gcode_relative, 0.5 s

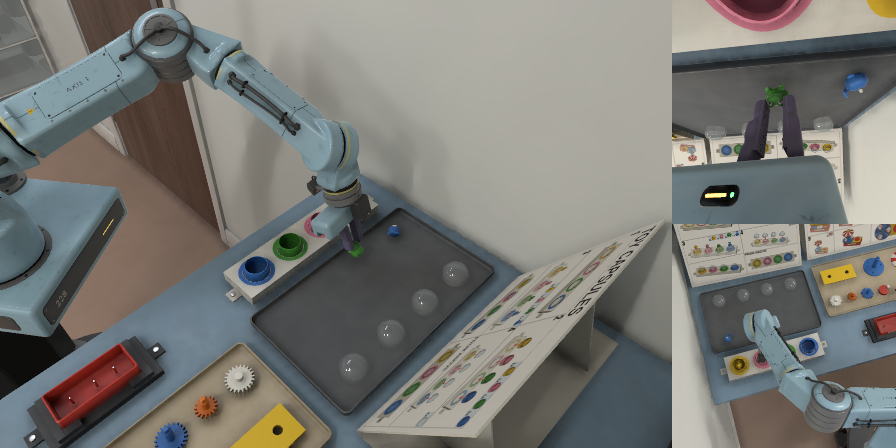R 690 138 53, 26 -14 -95, 47 88 0, 17. Base. Camera 755 -503 742, -11 69 -71, 99 15 -1

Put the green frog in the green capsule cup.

G91 G1 X-93.8 Y-16.4 Z31.8 A7.2 B13.1 C-6.5 S12.4
